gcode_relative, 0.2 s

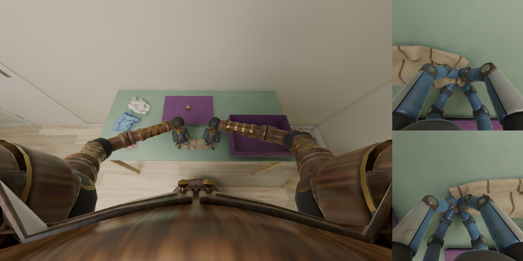R 507 -114 818, 0 0 -100, 71 70 0, 12, tips 0 -15 179, 15 -1 178, -1 16 179, -16 -1 179. L 513 112 815, -1 0 -100, -71 71 1, 6, tips 0 14 174, 13 2 173, -1 -12 173, -14 1 173. Base. Head 0 62. Camera 100 0 1786, 47 0 -88, 0 -100 0

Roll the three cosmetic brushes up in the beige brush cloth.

T1 G91 G1 X0.0 Y0.0 Z0.0 A0.0 B0.0 C0.0 S0.0
T1 M100 (thumb) 0.0 3.3 0.1
T1 M100 (index) -3.4 -0.3 0.1
T1 M100 (middle) 0.0 -2.5 0.2
T1 M100 (ring) 2.9 -0.1 0.1
T2 G91 G1 X0.0 Y0.0 Z0.0 A0.0 B0.0 C0.0 S0.5
T2 M100 (ring) 1.2 0.2 0.0
